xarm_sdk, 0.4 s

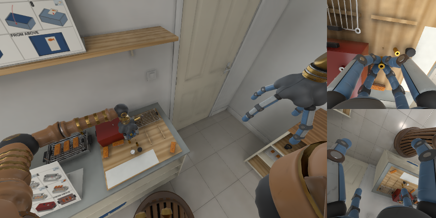R 356 -482 529, 0 0 -100, 0 100 0, 195, tips 0 -110 179, 109 0 179, 0 109 179, -109 0 179. L 590 173 102, 0 0 -100, -31 -95 0, 11, tips 0 15 179, 16 0 178, 1 -16 179, -16 -1 179. Base. Camera 114 -12 906, 66 -8 -75, -12 -99 0
right.set_servo_cartesian([355.7, -481.6, 528.9, 180.0, 0.1, -180.0])
right.set_gripper_position(850)
right.move_thumb(0.0, -109.6, 178.9)
right.move_index(109.4, 0.0, 179.0)
right.move_middle(0.0, 109.4, 179.0)
right.move_ring(-109.4, 0.0, 179.0)
left.set_servo_cartesian([590.3, 173.5, 102.0, -179.9, -0.2, -17.8])
left.set_gripper_position(50)
left.move_thumb(0.0, 15.4, 178.8)
left.move_index(15.6, 0.4, 178.4)
left.move_middle(0.7, -15.6, 179.1)
left.move_ring(-15.8, -0.8, 178.7)
base.move(0.0, 0.0, 0.0)

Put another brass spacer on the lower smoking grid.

right.set_servo_cartesian([355.1, -480.7, 529.1, 180.0, 0.1, -180.0])
left.set_servo_cartesian([573.1, 263.8, 131.1, -179.9, 0.2, -17.8])
left.set_gripper_position(0)
left.move_thumb(0.0, 2.9, 172.3)
left.move_index(-0.4, -0.6, 168.9)
left.move_middle(-1.3, 2.9, 168.6)
left.move_ring(1.7, 1.1, 169.2)
base.move(0.1, -0.1, 0.0)
